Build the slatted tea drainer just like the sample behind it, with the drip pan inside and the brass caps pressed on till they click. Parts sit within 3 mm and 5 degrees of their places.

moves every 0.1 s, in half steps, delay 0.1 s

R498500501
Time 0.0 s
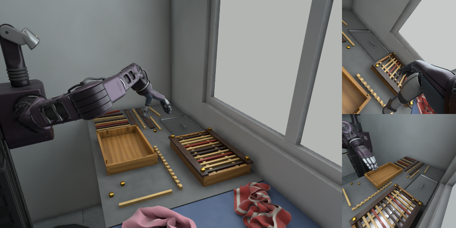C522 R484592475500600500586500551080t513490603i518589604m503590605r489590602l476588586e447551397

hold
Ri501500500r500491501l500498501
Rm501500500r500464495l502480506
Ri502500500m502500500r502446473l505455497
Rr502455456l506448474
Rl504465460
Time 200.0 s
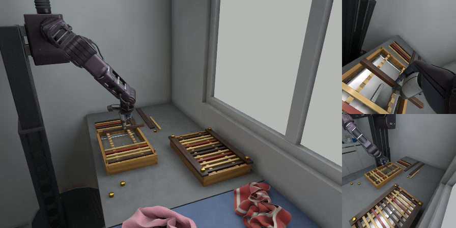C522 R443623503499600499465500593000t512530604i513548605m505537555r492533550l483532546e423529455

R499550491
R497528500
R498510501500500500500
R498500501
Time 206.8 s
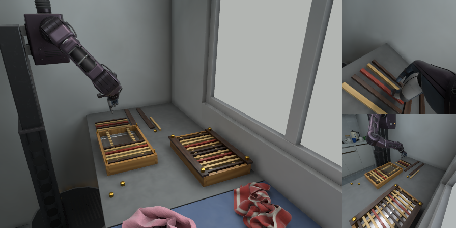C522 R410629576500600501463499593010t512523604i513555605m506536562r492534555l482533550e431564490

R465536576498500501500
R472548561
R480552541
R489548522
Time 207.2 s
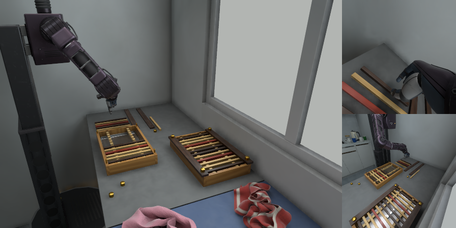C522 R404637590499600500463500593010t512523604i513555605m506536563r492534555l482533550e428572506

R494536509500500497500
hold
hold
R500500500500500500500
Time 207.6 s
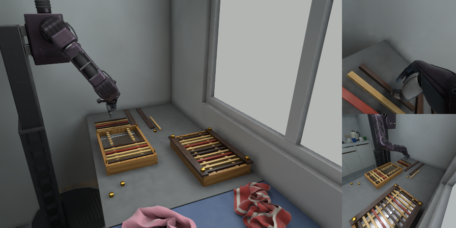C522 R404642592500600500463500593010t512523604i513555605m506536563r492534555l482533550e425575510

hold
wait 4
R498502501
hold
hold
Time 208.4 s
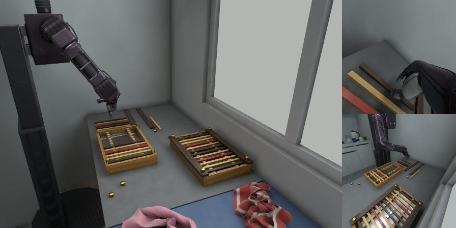C522 R404643591500600500463500593010t512523604i513555605m506536563r492534555l482533550e425575510

hold
R496508501
R496518501
R496526501
R498528501
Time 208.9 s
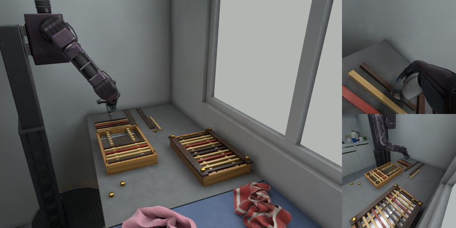C522 R403644591500600500463500593010t512523604i513555605m506536563r492534555l482533550e424576510

R498526501
R500522503
R500512503
hold
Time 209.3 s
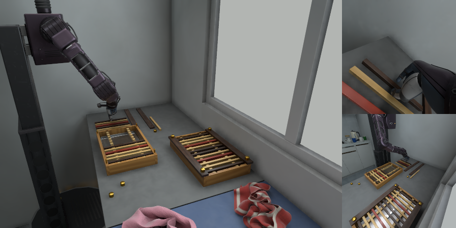C522 R403650591500600500463500593010t512523604i513555605m506536563r492534555l482533550e423577512

hold
R498500501t500504500i500496500
hold
hold
Rt500503500i500496500
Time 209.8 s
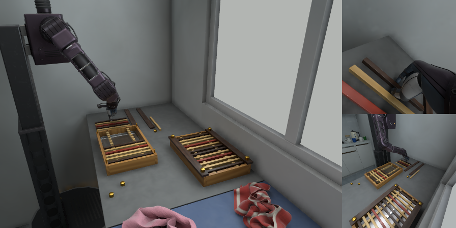C522 R403650591500600500462500593006t512526604i513553605m506536563r492534555l482533550e423577512

Rt500503500i500496500
hold
Ri500497500
Rt501503499i501496499m500500499
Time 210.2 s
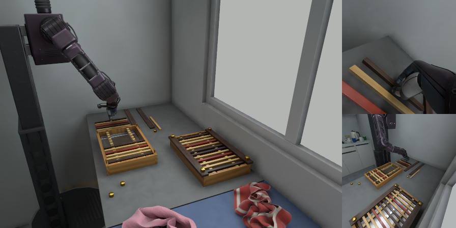C522 R403650591500600500463500593002t512528604i513550605m506537563r492534555l482533550e423577512

Rt501507498i501492497m500500498r500500498l501500498
Rt501511496i502489495m500500497
Ri502490496r500500497
Rt501512496m500500497l501500498
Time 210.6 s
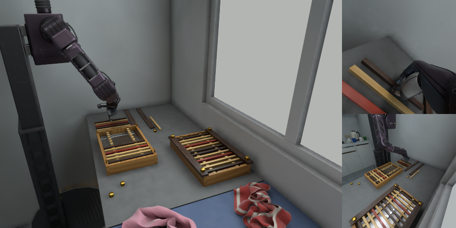C522 R403650591500600500463500593001t512529604i513548605m506537560r492534554l482533548e423577512

Rr500500498
Ri501490497m500500497r500500498l500500498
Rt502511497r500500498l500500498
hold
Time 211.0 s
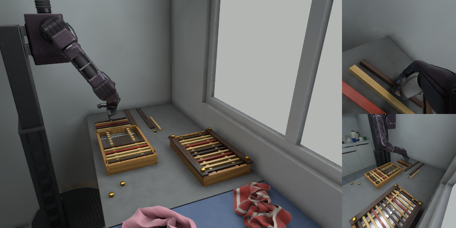C522 R403650591500600500463500593000t512530604i514548605m506537557r492533551l482533546e423577512

Rt502510497i502489496m500500498r500500498l501499500
hold
hold
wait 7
R498484501
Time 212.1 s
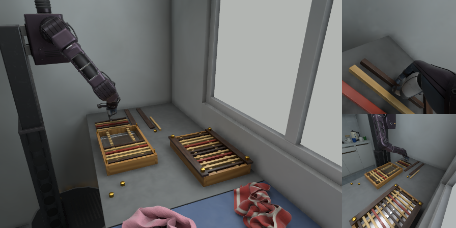C522 R403650591500600500463500593000t512530604i514548605m506537555r492533550l483532546e423577512

R499464498
R503436493e524480475
R507416483500502500500e531472464
R518414460
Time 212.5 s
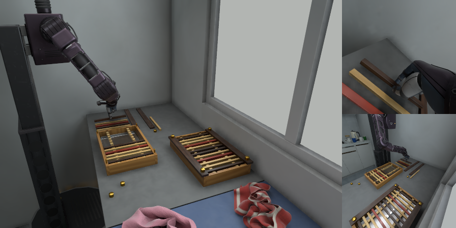C522 R403644591500600500463500593000t513530604i514548605m506537555r492533550l483532546e425575509

R527426437
R534444417
R539460406
R541476402
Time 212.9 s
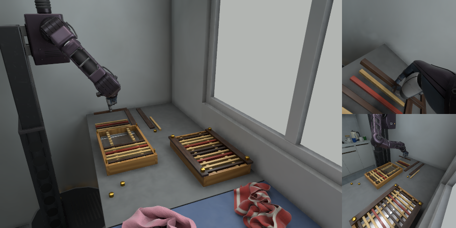C522 R408629579500600500463500593000t513530604i514548605m506537555r492533550l483532546e431567496

R543486401500502500500
R543494401
R543498398
R543500398
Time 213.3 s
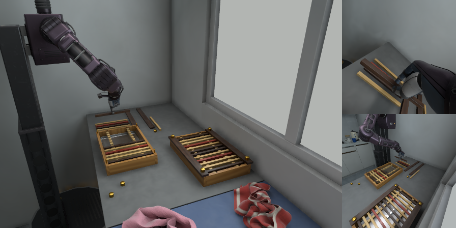C522 R417625560500600501464499593000t513530604i514548605m506537555r492533550l483532546e432554478

R545500400498502501500
R545500400
R545502400
R542504404
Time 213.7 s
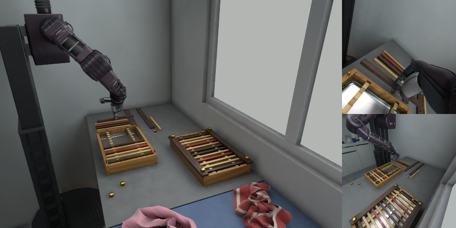C522 R426625539500600500465500594000t513530604i514548605m506537555r492533550l483532546e430541466

R539506406500500500500
R538508412
R536514416
R531522426500500500500
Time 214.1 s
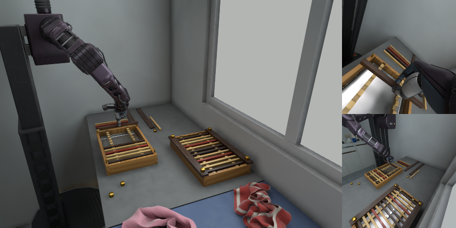C522 R434626520500600500466500594000t513530604i514548605m506537555r492533550l483532546e426534459

R528530436
R519534457
R510534476
R503522493
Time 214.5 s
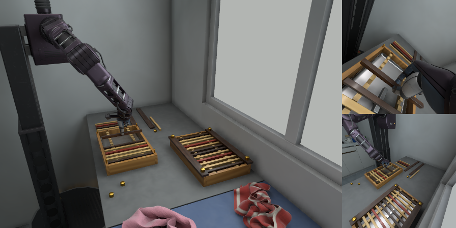C522 R440632507499600501466499594000t513530604i514548605m506537555r492533550l483532546e424534458

R500508500
hold
hold
hold
hold
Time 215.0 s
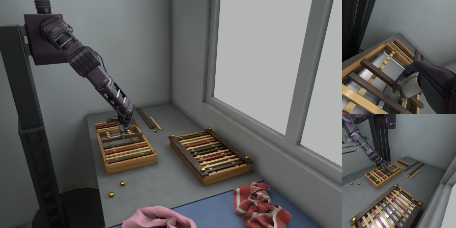C522 R440634505500600500466499594000t513530604i514548605m506537555r492533550l483532546e424537458

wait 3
R501502502504502495500
R504504502506502488500
R503510500
R498514501
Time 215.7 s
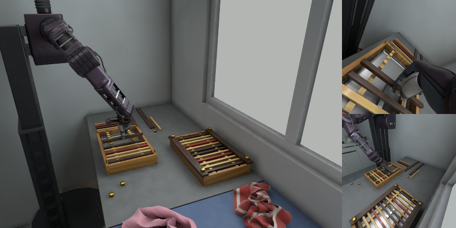C522 R440635506503600502466499594000t513530604i514548605m506537555r492533550l483532546e423537458

R496514501
R496510501500500503500
R496506501498500504500
R500506503497500507500
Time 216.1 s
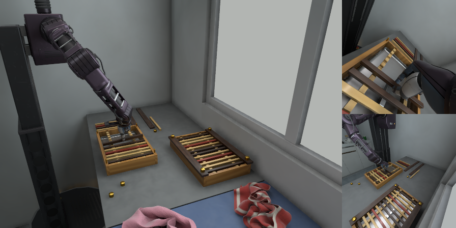C522 R440638505504600503466498594000t513530604i514548605m506537555r492533550l483532546e423539458

R499508506497500507500
R499510506
R500510503498500501500
R501510502
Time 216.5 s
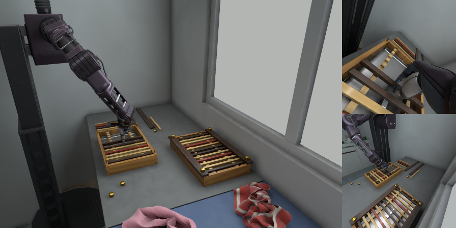C522 R440639506500600502466498594000t513530604i514548605m506537555r492533550l483532546e424541460

R500506500
R498504501
hold
hold
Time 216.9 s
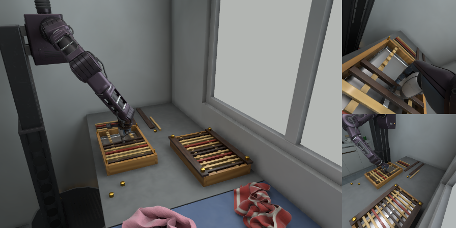C522 R440641506500600502466499594000t512530604i514548605m506537555r492533550l483532546e424542460

hold
Rt501505498i501494498
Rt500499500i500499500
Rt500498500i500502500
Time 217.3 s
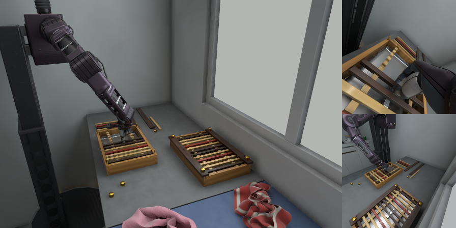C522 R440641506500600502466499594001t512529604i514548605m506537555r492533550l483532546e423542461

Rt500496500i499504500
Rt500495500i499506500m500500502r500500501l500500501
Ri499506500r500500502l500500503
Rt500495501r500501504
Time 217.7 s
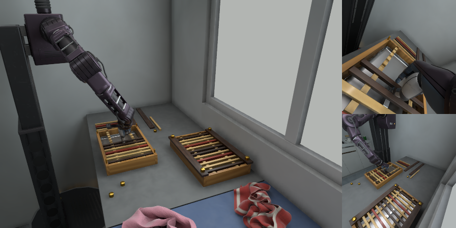C522 R440641506500600502466499594006t512526604i513553605m506537556r492533550l483532546e423542460

Rm500500502l500500502
Rt501495501r500501503l500500501
Rt501494501m500500502r500500502l500500501
R500490500497500500500
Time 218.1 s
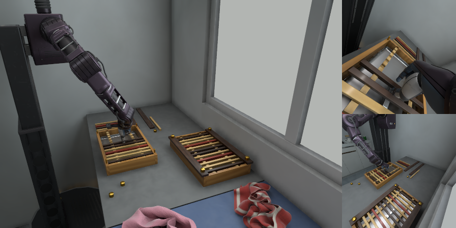C522 R440641506500600502466499594009t512525604i513556605m506537558r492534554l482532549e424542460

R500472500494500499500i500499500m500500502
R493448507493498497500t500494501l500501501
R479424522490494497500t500497500m499500502
R461414542490490497500t500502500
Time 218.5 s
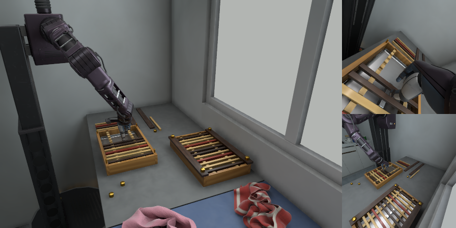C522 R439634506501600498466503594014t513519605i513556605m506537560r492534555l482532550e424537459

R445420558492488499500t500504500m500500502
R434432569494486499500
R429442577497484500500
R429456587500486500500e517514517
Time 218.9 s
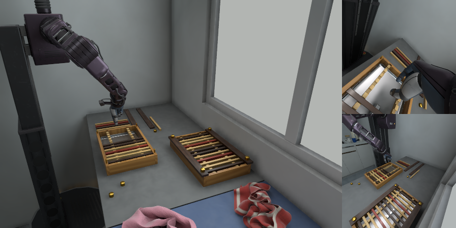C522 R429619517504600493457508590011t513523605i513555605m506536562r492534555l482533550e424528456

R436472594502490503500
R449492602506496505500
R463514607510502507500
R476534608513508508500
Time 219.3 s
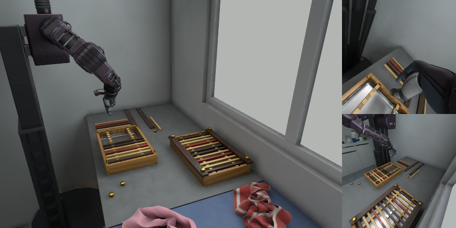C522 R417615536502600496452505588010t513523605i513555605m506536562r492534555l482533550e428534461

R487550602515512507500
R493560591515512507500
R497568576513512505500
R498574560511510505500
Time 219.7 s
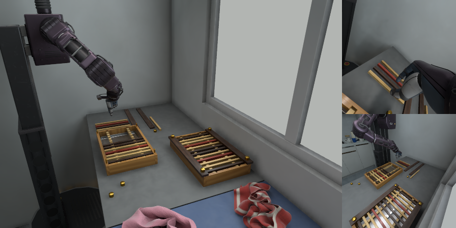C522 R415625555497600505458494591010t513523605i513555605m506536562r492534555l482533550e432549474

R498576543507508503500
R498570526
R498556511502502499500
R499538506
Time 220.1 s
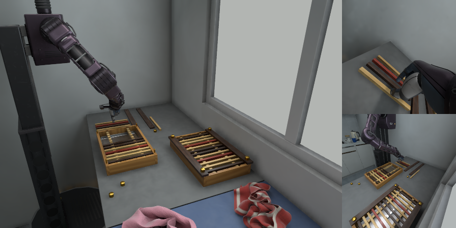C522 R415639563495599509463490592010t513523605i513555605m506536562r492534555l482533550e431560483

R500518503
hold
hold
hold
R498508501
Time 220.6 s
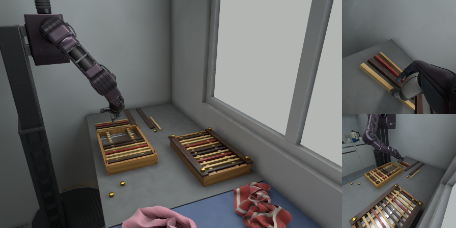C522 R415643563496599509463490592010t513523605i513555605m506536562r492534555l482533550e430562485

R497518500
R497526502
R497528502
R498526504
